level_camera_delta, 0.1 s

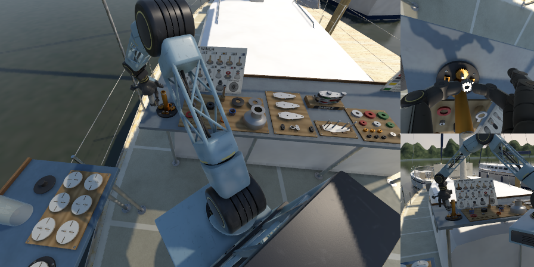R -275 692 804, 16 97 20, -8 -19 98, 19, tips 0 -23 158, 30 95 177, 0 18 160, -30 107 171. Base. Camera 771, 0 79 61, 100 0 0

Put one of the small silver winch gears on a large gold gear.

R511520499501504500485t500507497i500500500m500491495r500501500 B500500500
